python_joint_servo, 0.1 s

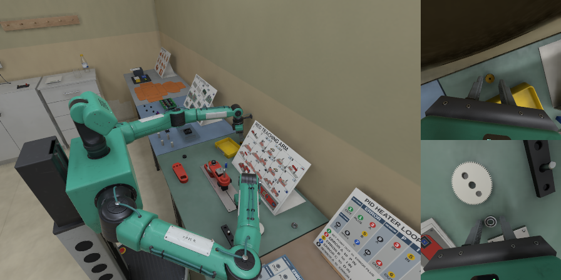R joints 79 47 -88 103 81 -86 -18, 575 -231 814, 0 0 -100, -97 26 0, 41. L joints 83 20 -80 35 83 -78 -16, 854 271 848, 17 -9 -98, -51 -86 -1, 37. Torso joints 552. Base. Camera 183 -775 1713, 32 75 -58, 91 -42 -4
right.servo_j([1.377, 0.817, -1.541, 1.805, 1.413, -1.496, -0.314])
right.gripper.move(0.041)
left.servo_j([1.446, 0.343, -1.396, 0.608, 1.443, -1.353, -0.286])
left.gripper.move(0.037)
torso.move(0.552)
base.move(0.000, 0.000, 0.000)

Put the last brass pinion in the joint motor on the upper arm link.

right.servo_j([1.377, 0.818, -1.541, 1.804, 1.414, -1.496, -0.316])
right.gripper.move(0.001)
